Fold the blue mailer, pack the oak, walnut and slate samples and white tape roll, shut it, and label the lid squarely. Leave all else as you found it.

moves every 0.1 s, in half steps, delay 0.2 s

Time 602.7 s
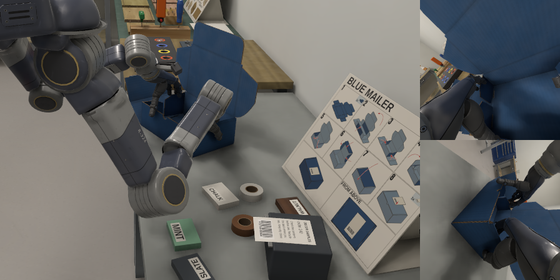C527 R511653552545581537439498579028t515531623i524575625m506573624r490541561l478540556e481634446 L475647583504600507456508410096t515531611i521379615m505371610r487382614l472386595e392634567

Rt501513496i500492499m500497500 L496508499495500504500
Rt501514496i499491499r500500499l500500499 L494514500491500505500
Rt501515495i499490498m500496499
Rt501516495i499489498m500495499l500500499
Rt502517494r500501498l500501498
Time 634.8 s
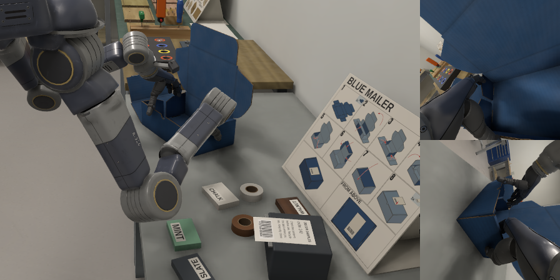C527 R512654549543580541439491579005t513541622i523560624m506561624r491543556l478542551e478635443 L474646583503600504453505412096t515531612i521376612m505372612r487374609l470379588e392634568

Lm499515506
hold
Lm499514506
hold
hold
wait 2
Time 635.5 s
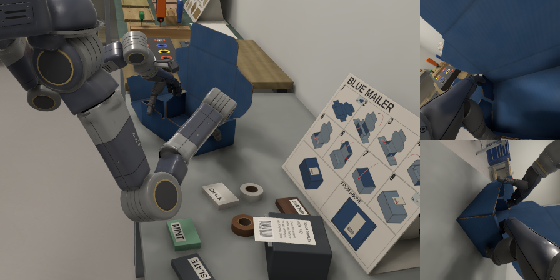C527 R512654549543580541439492579005t513541622i523560624m506561624r491543556l478542551e478635443 L474646583503600504453505412096t515531612i521376612m504376613r487374609l470379588e392634568

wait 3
Lm500512506
hold
Lm500511506
Lm500511505
hold
hold
Lm500510505
hold
Lm500510504
Lm500510504
hold
Lm500509505
hold
hold
R502530499 L497506499500500500500m500509504
R502524499 L496492499511498494500
R502518499 L496466499513498494500m500507503
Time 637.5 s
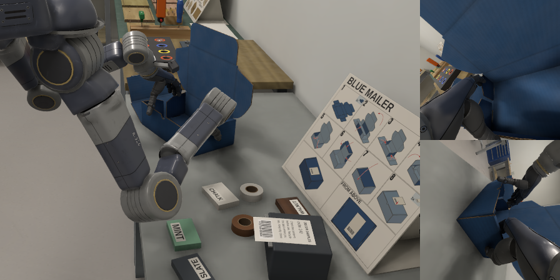C527 R512654549543580541439492579005t513541622i523560624m506561624r491543556l478542551e478635443 L474646583503600505453506412096t515531612i521376612m504376614r487374609l470379588e392634568

R502512499 L495442497509500495500m500496498
R502506499 L497436497506500498500m500492496e524476524
R502502499 L497442497m500492496
L497464497
R499502498
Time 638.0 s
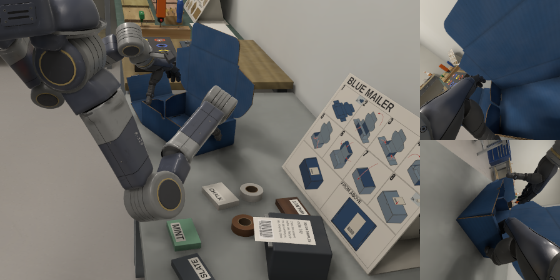C527 R512653549542581540439493579005t513541622i523560624m506561624r490543556l478542551e479634443 L473636583508599514454516413096t515531612i521376612m504380615r487374609l470379588e393632569

hold
hold
hold
L498500501
L496500499
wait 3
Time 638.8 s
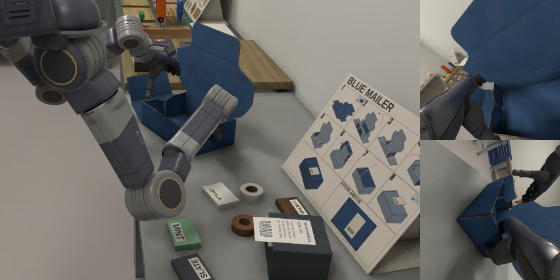C527 R512653549542582540439493579005t514541623i523560624m506561624r490543556l478542551e479634443 L473631582508599514454516413096t515531612i521376612m504375613r487374609l470379588e395630571

Li500501501
Lt500496503i501505505m501502502r500509504l500501502
Lt501490507i502511509m501508507r500545507l501520514
Lt499485510i502514510m502514511r501577483l505560513
Lt498485508i502514508m502516510r502571459l508577484
Lt501490505r499539454l507558460
Lt501495502l503523460
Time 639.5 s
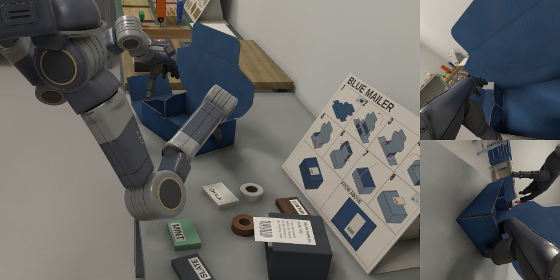C527 R512653549542582540439493579005t514541623i523560624m506561624r490543556l478542551e479634443 L472631582508599514454516413096t515522618i523385620m505382619r491421614l472404604e395630571

Lr501501492l501503482
Lr501500498l501500497
L497496503500506500500t500491502i500512501m500508500r501500497l501500497
Rt502511496m500494498 L496488506500518500500t500486502i500515501m500512500
L491480511498530501500t500486501i500513500m500512500r500500498
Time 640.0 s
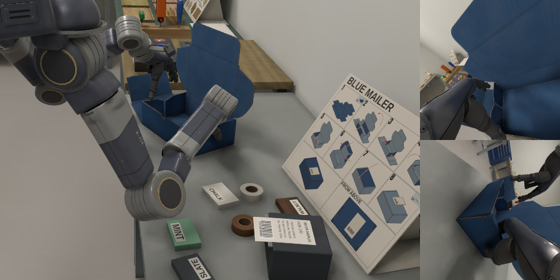C527 R512653549542582540439493579005t514541623i523560624m506561624r490543556l478542551e479634443 L472631582508599514454516413096t515513623i524394624m507394625r490460569l479461563e395630571

L490474516498540501500i500512500m500512500
L489472518500546500500t500495500i500513500m500512500
L489470518499548498500i500513500m500512500
L485472519499548498500t500498498i500512500m500512500e466494524
L485476524499548498500t500492499i500505500m500512500e464492524
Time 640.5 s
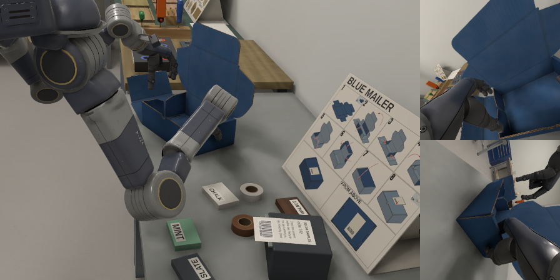C527 R512653549542582540439493579005t513541622i523560624m506561624r490543556l478542551e479634443 L471626586510599511430515430067t515496626i524416625m506412625r490460566l479461560e389631574

L482478529499548496500t500490500i500505500m500505500
L481482531500548494500t500488500i500502500m500505500
L479486534499548492500t500493500i499500500m500501500
L477486535499546492500t500494499i499504499m500506499r500500499l500499499
L476488537501546491500t500498500i500501500m500501500r500499500
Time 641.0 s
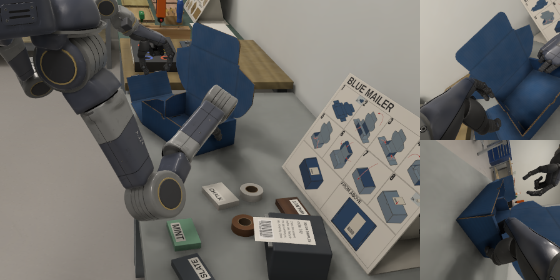C527 R512653549542582540439493579005t513541622i523560624m506561624r490543556l478542551e479634443 L467620593517598505407517467044t515486625i524428625m506426625r490460566l479461560e380629579

L477490539501548489500t500497500i500501500m500502500
L475492541501548489500t501487498i500505499m500505498r500500498l500500498
L475494541499546490500t500498500i500501500m500501500r500501500l500500501
L474500544499546490500i500498500m500498500r500500501
L472510551498548488500t499505501m500496501
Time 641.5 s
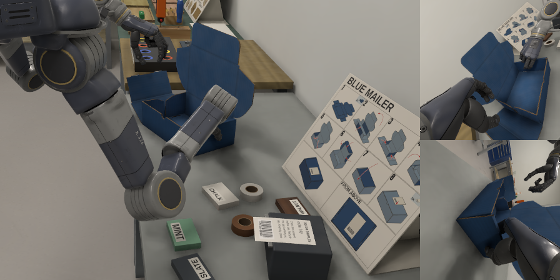C527 R512653549542582540439493579005t513541622i523560624m506561624r490543556l478542551e479634443 L461617603525597496404526510032t515478624i523430625m506430625r490459565l479460559e374626584

L469524560498546486500
L468542569496542487500
L468550565496536489500
L475544552497530490500
R499502498 L484530535498520494500
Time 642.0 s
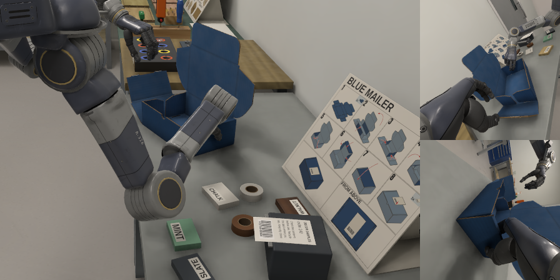C527 R512653549542582540439493579005t513541622i523560624m506561624r490543556l478542551e479634443 L454622618531593481420537547035t515478624i523428625m506428625r490459566l479460560e375617591

L492514515
hold
L499500496
hold
L499512498
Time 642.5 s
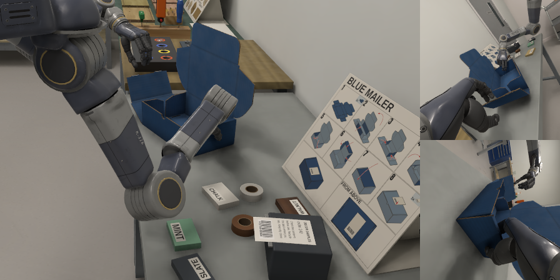C527 R512653549542582540439493579005t513541623i523560624m506561624r490543556l478542551e479634443 L450628627533591474430541558035t515478624i523428625m506428625r490459566l479460560e378611596

L500534500
L500554500
L500564500
L498564501
L498558501e502502499
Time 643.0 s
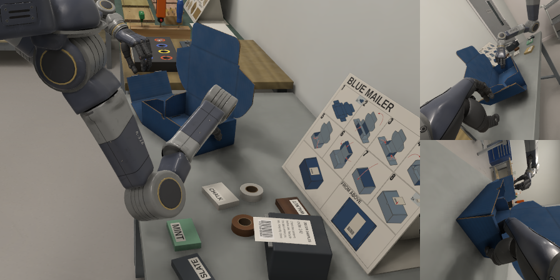C527 R512653549542582540439493579005t513541623i523560624m506561624r490543556l478542551e479634443 L450635627532591474429541557035t515478624i523428625m506428625r490459566l479460560e378612595

L498540501
L498516501
hold
hold
hold
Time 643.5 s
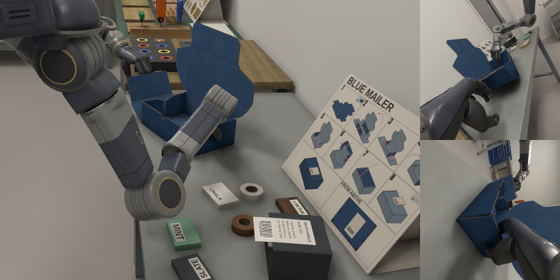C527 R512653549542582540439493579005t513541623i523560624m506561624r490543556l478542551e479634443 L450648627532591474429541557035t515478624i523428625m506428625r490459566l479460560e379614594

hold
L501496497
hold
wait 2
L506488487498504501500t500509500i500491500m500491500
L515478476497506499500t500515500i500485500m500484500
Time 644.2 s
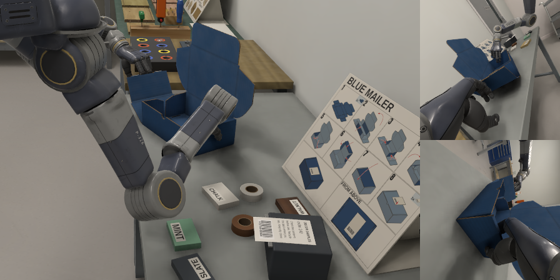C527 R512653549542582540439493579005t513541623i523560624m506561624r490543556l478542551e479634443 L450648627532591475429541558035t515478624i523428625m506428625r490459566l479460560e379614594

L522474470499508496500
L523474467499510496500m500492500
L525472467497510497500
L527474466494510494500
L527480466491510492500
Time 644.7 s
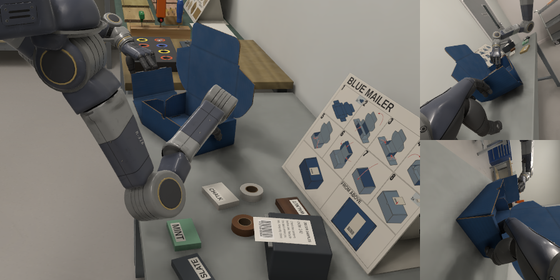C527 R512653549542582540439493579005t513541623i523560624m506561624r490543556l478542551e479634443 L455642621532590471434543562064t515493624i523414625m506413625r490459566l479460560e381614593

L526484464492510494500
L530486461494508494500
L530492461493506492500
L531496459491504492500
L531500459491504492500
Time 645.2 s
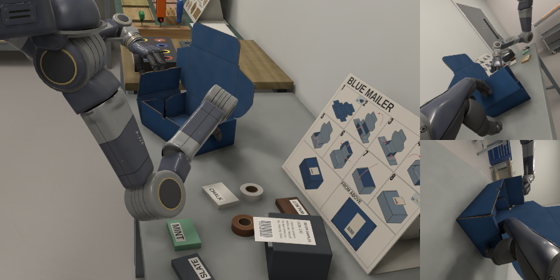C527 R512653549542582540439493579005t513541623i523560624m506561624r490543556l478542551e479634443 L463637611535586462442551564065t515493624i523414625m506413625r490459566l479460560e386615592

L530504457491502492500i501498501
L530510457491500492500
L528512464488502489500
L524512471484504484500
L520518477482504485500
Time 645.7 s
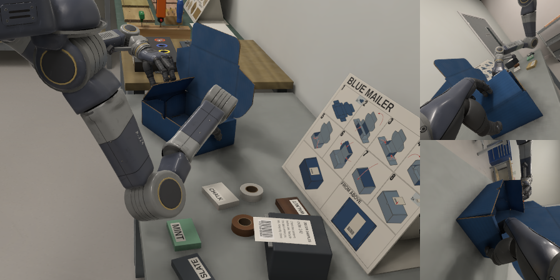C527 R512653549542582540439493579005t513541623i523560624m506561624r490543556l478542551e479634443 L472638600540580454448561560066t515494624i524413626m506413625r490459566l479460560e390619587

L517524480483504487500
L511516488491502490500
L503504495497500497500i500500499
hold
hold
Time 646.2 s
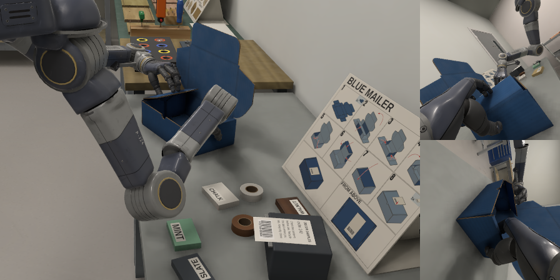C527 R512653549542582540439493579005t513541623i523560624m506561624r490543556l478542551e479634443 L477642595547568443458574553066t515494624i524412626m507413625r490459566l479460560e395619584

hold
L501504497511500507500t500495500i499506500m500504500
L503508497519500515500m500505500e490498507
L503510495526500515500t500495500i500506500
L500510494533498511500t500495500i500501500m499500500
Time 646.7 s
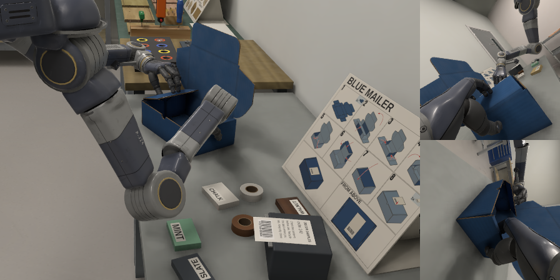C527 R512653549542582540439493579005t513541623i523560624m506561624r490543556l478542551e479634443 L477643595544572446455569556063t515491624i524415625m507413625r490459566l479460560e395620584

L500510494538498509500m500499500
L499508492542496506500t500496500
L499508492543494503500t500496500
L499510492545494502500
L498510494544492499500t500497500
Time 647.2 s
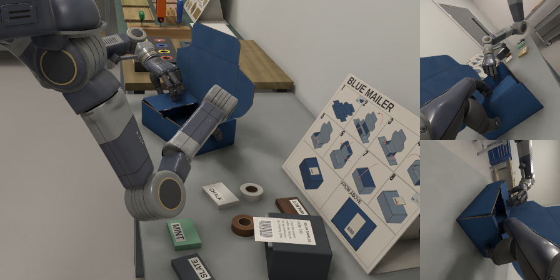C527 R512653549542582540439493579005t513541623i523560624m506561624r490543556l478542551e479634443 L477646595539589475448543574055t515485624i524416625m506414625r490459566l479460560e389623584

L498510494539492492500t500497500
L497508497534492487500t500497500
L496506499531494484500t500497500
L494504502526496483500t500497500
L494504502519498486500
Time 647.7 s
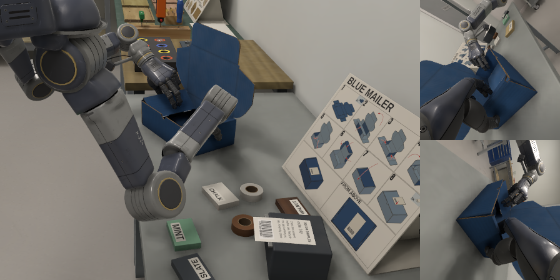C527 R512653549542582540439493579005t513541623i523560624m506561624r490543556l478542551e479634443 L477648596545589511444518581051t515480624i524416625m506414625r490459566l479460560e381630577

L495504504513498488500t500497500
L495502504508500491500e487506492
L497502503t500498500
L497502503t500498500
Lt500498500i500502500
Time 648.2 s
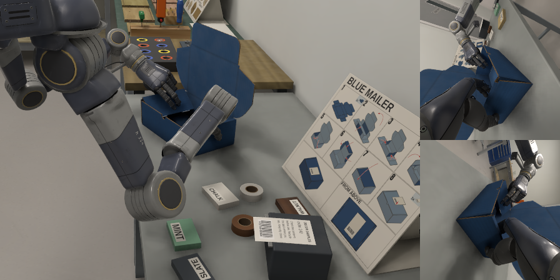C527 R512653549542582540439493579005t513541623i523560624m506561624r490543556l478542551e480634443 L476649597554581523445514582048t515477624i524415625m506414625r490459566l479460560e376635571

Rt504511496m499493497 Lt499498500
L500506500503498501500t499498500i500502500
L500510500506494504500t500498500
L501514497508492506500t500498500i500502501
L503512497508492506500t500498500
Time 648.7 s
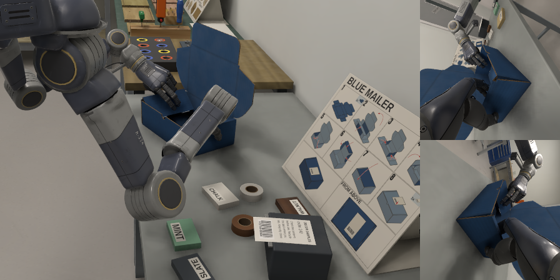C527 R512653549542582540439493579005t513541623i523560624m506561624r490543556l478542551e479634443 L476650597553581524444513582046t515474624i524413625m506414625r490459566l479460560e376635571

L501512497508494506500t500498500
L501512497508496506500t500498500i500501500
L499516498506496504500t500498500i500499500
L499518498503496503500t500498500
L497516499501498504500t500498500
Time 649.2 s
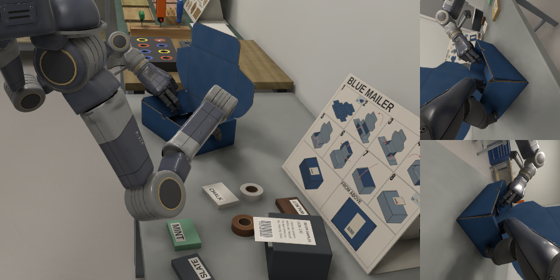C527 R512653549542582540439493579005t513541623i523560624m506561624r490543556l478542551e479634443 L476652597548581533439504579043t515471624i524413625m506414625r490459565l479460560e375636570

Lt500498499i500503500m500502500r500501502
Lt501486495i500509500m500508499r500501500l500500498
Lt503476491i499515500m500514498r500500498
Lt503472489i499516499m500514497r500499498l501500497
Lt503471489i499515499m499510498r500499498
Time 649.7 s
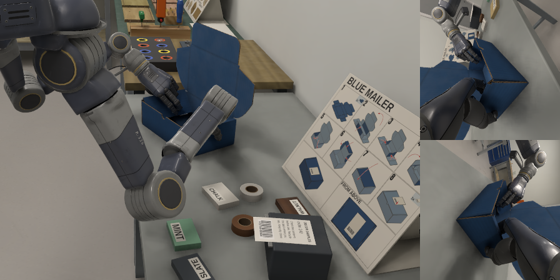C527 R512653549542582540439493579005t513541623i523560624m506561624r490543556l478542551e480634443 L477652597546581536437502578038t515469624i524414625m506418625r490459563l478460559e376636569

Lt504470488m499507499r500499498l501499498
Lr500499498l501500498
Ll500500498
Ll500500498
Ll500500498
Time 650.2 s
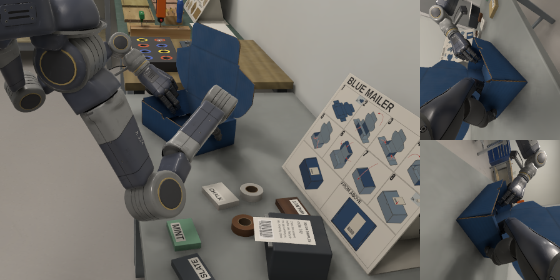C527 R512653549542582540439493579005t513541623i523560624m506561624r490543556l478542551e480634443 L476653598545581536437500578025t514465623i523423625m506427624r489453561l479460556e376636570

Ll500499498
Ll500499498
Rt502511496 Ll500499498
hold
Ll500499499
Li500508498m500505498r500501499l500499499
hold
Lr500501499
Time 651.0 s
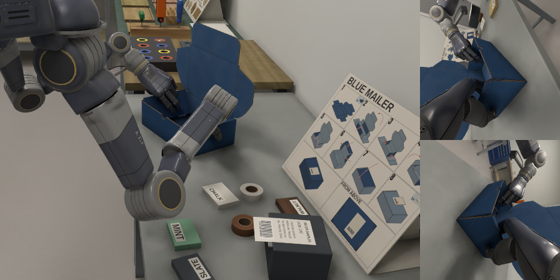C527 R512653549542582540439493579005t513541623i523560624m506561624r490543556l478542551e480634443 L476653598546581536437501578025t515465623i523423625m506427624r489454560l478459552e376636569

Lt504474489i499508499
hold
Lt504475489r500502499
hold
Lm500506499
Lr501501499
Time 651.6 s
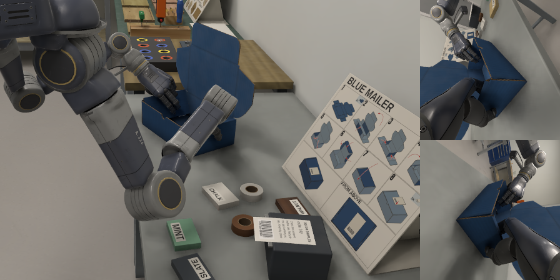C527 R512653549542582540439493579005t513541623i523560624m506561624r490543556l478542551e480634443 L476653598546581536437501578024t515464623i523423625m506427623r489454559l478458551e376636569

hold
hold
L499504496
L495500497496502499500
L495498497492506496500r500501499
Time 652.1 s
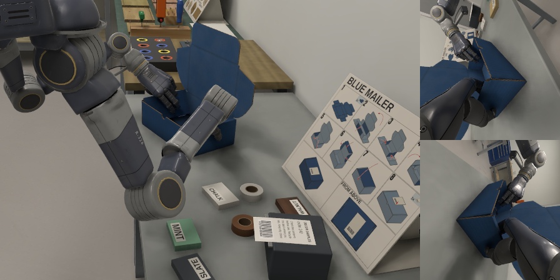C527 R512653549542582540439493579005t513541623i523560624m506561624r490543556l478542551e480634443 L476653598546581536437501578023t514464623i523423625m506427624r490455558l478458551e376636569

L496496499489510491500t504474489i499512498m500510497
L496496499488510489500
L497498499488510489500i499513498m500511497r500501499
L499504498
L499510498t502476489r500501499
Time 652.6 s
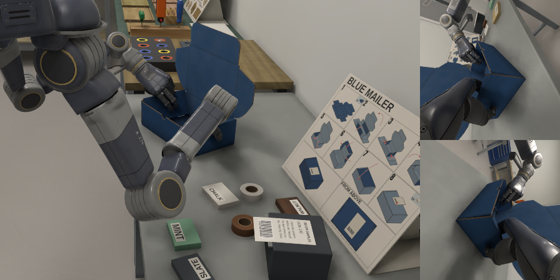C527 R513653549542582539439493579005t513540623i523560624m506561624r490543556l478542551e479634443 L475652598551581528442509581020t516460623i523423625m506427624r490455557l478458551e375636570

L501514496503496503500t501476489
L503518495509492508500
L503520495512490511500
L504522494512488513500t502475488m500508497r500501499
L506524492512488513500
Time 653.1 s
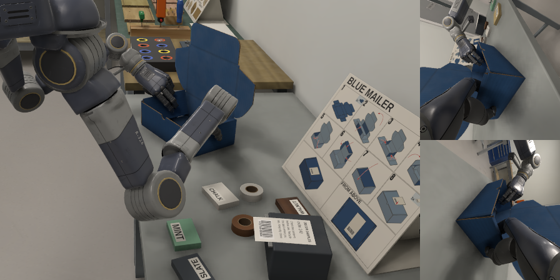C527 R512653549542582539439493579005t513540623i523560624m506561624r490543556l478542551e480634443 L475652598552581529441509580018t516460623i523425625m506429624r490455557l478458551e375636569

L506526492510490512500
L504524494505494509500
Lt503477489
L504524494501500502500
hold
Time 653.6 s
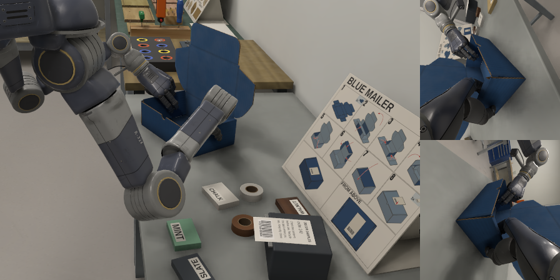C527 R512653549542581539439493579005t513540623i523560624m506561624r490543556l478542551e480634443 L475653598541581541434496575012t516458622i523430624m506432623r490456555l478458551e376637569

hold
L498512501493506498500
L493500504487512494500
L494498506486512490500
L495496504486510488500t503475488i500510498m500508498
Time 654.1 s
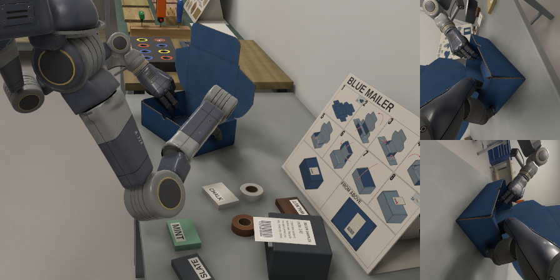C527 R512654549542582539439493579005t513540623i523560624m506561624r490543556l478542551e480634443 L475653598543581539435497576012t516458622i523430624m506432623r490456555l478458551e376637569

L495498504486510490500
L494500502488510489500m499510497
L496506501t501476488i499511497
L497512499
L499516498503496503500
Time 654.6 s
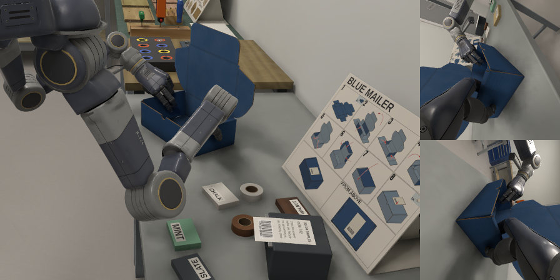C527 R513653549542582539439493579005t513540623i523560624m506561624r490543556l478542551e480634443 L475652599553581525444512582011t517456622i523429625m507431624r490456556l478458551e375636570

L499520498507492508500
L501522497510488512500e495502497
L503526495513488515500
L503528495513488515500
L503528495511488513500t502477488i499507498m500507497
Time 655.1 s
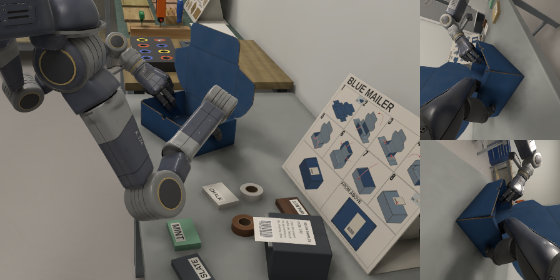C527 R512653549542582540439493579005t513540623i523560624m506561624r490543556l478542551e480634443 L475652599550581531439506579009t517455622i523431624m506432624r490456556l478458551e374636570

Lm500506498
Lt502478489
Rt504512496m500494498 L503528497499500504500
hold
hold
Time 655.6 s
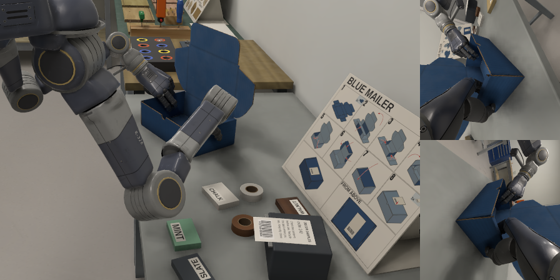C527 R512653549542582539439493579005t512540623i523560624m506561624r490543556l478542551e480634443 L474652599542581542434496575004t517454622i523435623m506434623r490456555l478458551e375636569

L498514501491506499500
L495504504486512494500
L496500506487512492500
L497498505488510489500t502476488i499507499m500508497
L497500503486510490500
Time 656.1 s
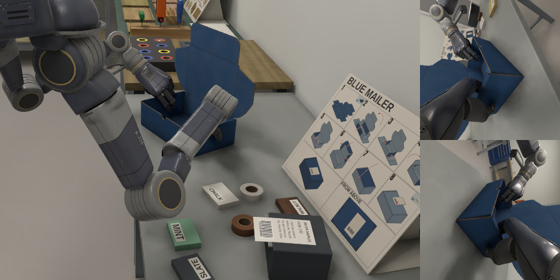C527 R513653549542582540439493579005t513540623i523560624m506561624r490543556l478542551e480634443 L474652599545582536437501578004t517454622i523434623m506434623r490456556l478458551e375636570

L496500501489508491500i499508498m499509496
L498506501492506494500i499509497m499510496
L497512499497502497500
L499518498503496503500
L501522497509490510500
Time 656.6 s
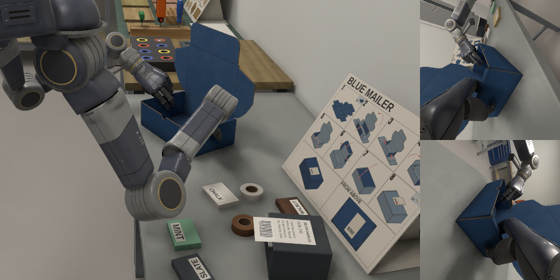C527 R513653549542582539439493579005t513540623i523560624m506561624r490543556l478542551e480634443 L474652600554581524445513582004t517452622i523434624m506434624r490456557l478458551e374635571

L501524496512488513500
L503526495513486515500
L503528495511488515500
L503530497511490513500
L501530497507494510500
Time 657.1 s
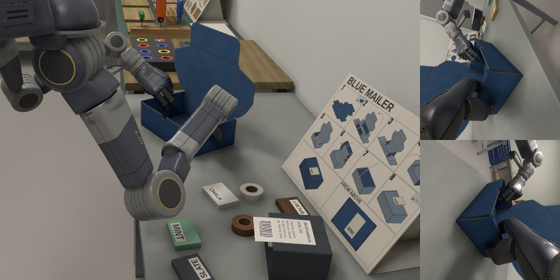C527 R512653549542581540439493579005t513540623i523560624m506561624r490543556l478542551e480634443 L474652600548581535437503578004t517452622i523433624m506433624r490456556l478458551e374636569

L502528499504496507500
hold
hold
L501520502497504503500t502479489i499508498m500510497
L501512502493506498500t502481491i500507499m500508498
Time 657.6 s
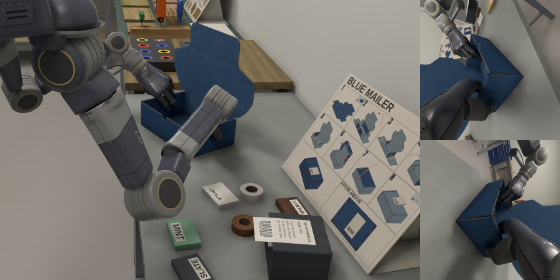C527 R512653549542581540439493579005t513540623i523560624m506561624r490543556l478542551e480634443 L474653600542581541434497575004t516452622i523433624m506433624r490456555l478458551e374637569

L499506503490510495500t502483492i500506499m500507498
L499504503489512491500t502484493i500505499
L499506503489510491500t501485493m500506498
L498512501489508493500t501486494i499504499
L500518500495504497500t501487494
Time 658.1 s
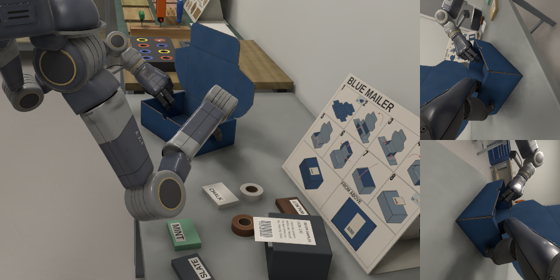C527 R513653549542582539439493579005t513540623i523560624m506561624r490543556l478542551e480634443 L474653600549581532439505579004t516452622i523433625m506433624r490456556l478458551e374636570

L501524497501500502500
L501528497504496505500t501488495
L501532497i500504499m499506498
L501538497502498508500
L501540497502498508500
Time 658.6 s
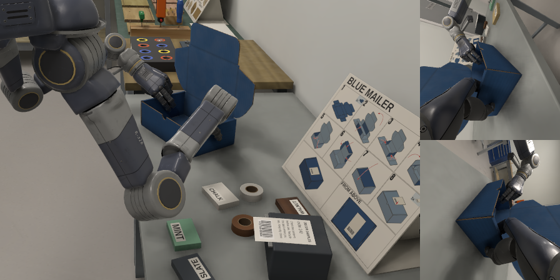C527 R512653549542581539439493579005t513540623i523560624m506561624r490543556l478542551e480634443 L474653600553580528442510581004t516452622i523432625m507432625r490456557l478458551e374636569

L501542497
hold
L502542499501500508500
hold
hold
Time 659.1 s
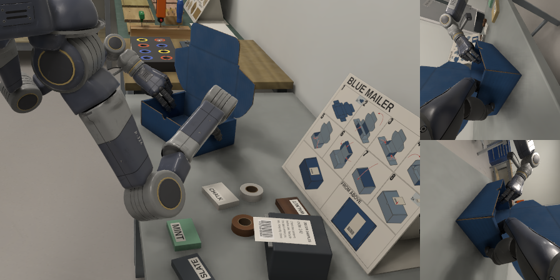C527 R512653549542581540439493579005t513541623i523560624m506561624r490543556l478542551e480634444 L474653600552580530440509580005t515452622i523432625m506432625r491456557l478458551e374637569

hold
hold
L502530499
R501500504 L500520500
L502510499
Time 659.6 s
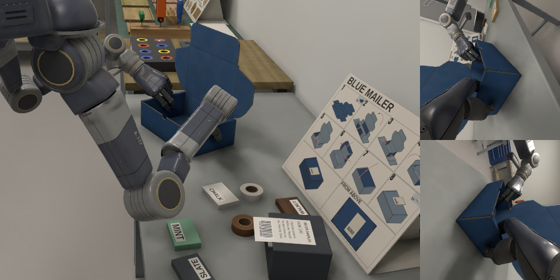C527 R512653549542581540439493579005t513540623i523560624m506561624r490543556l478542551e480634443 L474653600552580531440509580005t515452622i523432625m506432625r491456557l478458551e374637569

R501498502 L502500499
R501498502
L499500498
Lt501490495i500503499m500505498
Lt502488495i499504499m500506498
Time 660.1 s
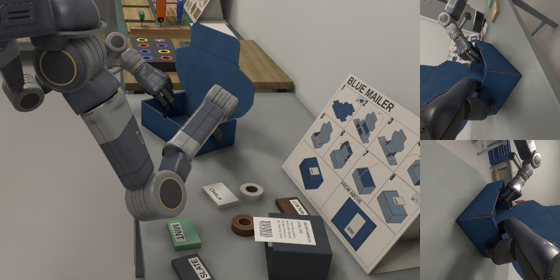C527 R512653549542582539439493579005t513540623i523560624m506561624r490543556l478542551e480634443 L474653600550581530440507580005t515452622i523432625m506432625r490456556l478458551e375636570

Rt502508497i500498500m500496498 B500501499
Lt502487495i499506499m500507498 B500507493
B500517481
Ri499497499 B501530468
B502542456
